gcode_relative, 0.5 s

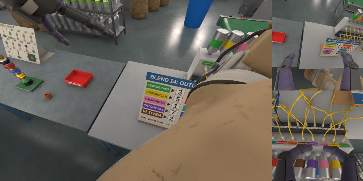R -85 -710 332, 19 -36 -91, 88 47 0, 26, tips 0 -21 130, 0 21 131. L 365 -165 502, 11 -57 -81, -83 -51 25, 126, tips 0 75 146, 0 -74 147. Base. Head -45 52. Camera 67 -56 649, 43 -43 -79, -71 -71 0

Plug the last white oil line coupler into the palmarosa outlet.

T1 G91 G1 X-14.6 Y9.7 Z1.3 A2.5 B1.1 C-7.8 S44.3
T1 M100 (thumb) 0.0 -10.0 0.0
T1 M100 (index) 0.0 9.0 -0.1
T2 G91 G1 X0.2 Y-0.1 Z-0.1
